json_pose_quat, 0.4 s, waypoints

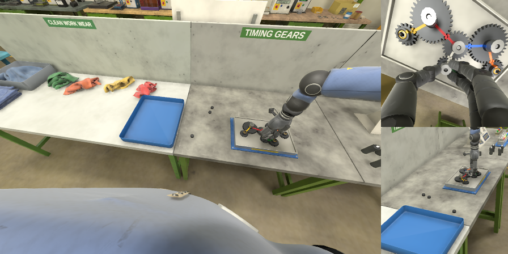R 655 -260 77, 0 0 -100, 59 -81 0, 14, tips 0 -19 176, 15 18 177, -15 18 178. Base. Camera 125 20 717, 55 21 -81, 35 -93 -1
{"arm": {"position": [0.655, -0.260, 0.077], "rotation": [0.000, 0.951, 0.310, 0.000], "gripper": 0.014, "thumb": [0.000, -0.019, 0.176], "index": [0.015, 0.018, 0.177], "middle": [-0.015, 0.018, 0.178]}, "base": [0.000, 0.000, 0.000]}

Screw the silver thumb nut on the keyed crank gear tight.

{"arm": {"position": [0.658, -0.260, 0.078], "rotation": [-0.001, 0.998, -0.065, 0.000], "gripper": 0.000, "thumb": [0.000, 0.010, 0.161], "index": [0.015, -0.006, 0.168], "middle": [-0.015, -0.006, 0.167]}}
